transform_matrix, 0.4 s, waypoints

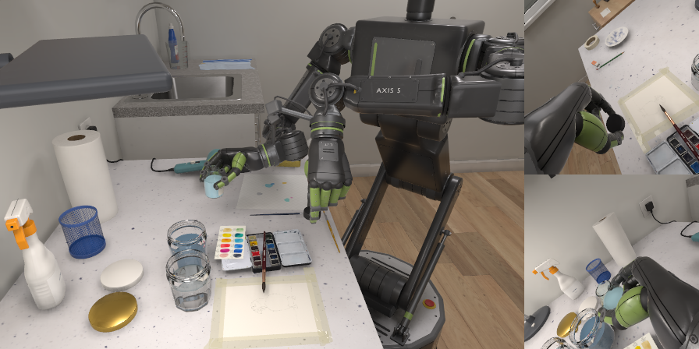R 589 -208 158, 93 4 -37, 6 -100 6, 21, tips 16 20 124, 16 66 125, 6 46 62, -10 43 56, -22 42 51. L 569 67 182, 4 -8 -100, -75 -66 3, 16, tips 14 -24 124, 15 -66 125, 7 -45 63, -10 -43 55, -22 -42 51. Camera 1053 384 565, -65 -60 -47, -67 74 -2
right matrix: 0.363 0.063 0.930 0.589 0.077 -0.996 0.037 -0.208 0.928 0.058 -0.367 0.158; gripper: 0.021; thumb: 0.016 0.020 0.124; index: 0.016 0.066 0.125; middle: 0.006 0.046 0.062; ring: -0.010 0.043 0.056; little: -0.022 0.042 0.051
left matrix: 0.663 -0.748 0.035 0.569 -0.744 -0.663 -0.081 0.067 0.084 0.027 -0.996 0.182; gripper: 0.016; thumb: 0.014 -0.024 0.124; index: 0.015 -0.066 0.125; middle: 0.007 -0.045 0.063; ring: -0.010 -0.043 0.055; little: -0.022 -0.042 0.051

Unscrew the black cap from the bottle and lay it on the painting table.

right matrix: 0.365 0.062 0.929 0.601 0.076 -0.996 0.037 -0.304 0.928 0.057 -0.369 0.109; gripper: 0.005; thumb: 0.017 0.039 0.120; index: 0.018 0.050 0.120; middle: 0.006 0.044 0.063; ring: -0.011 0.043 0.056; little: -0.021 0.041 0.052
left matrix: 0.598 -0.801 0.009 0.578 -0.801 -0.598 -0.034 0.129 0.033 0.013 -0.999 0.094; gripper: 0.002; thumb: 0.015 -0.044 0.119; index: 0.018 -0.045 0.119; ring: -0.010 -0.044 0.055; little: -0.022 -0.041 0.051
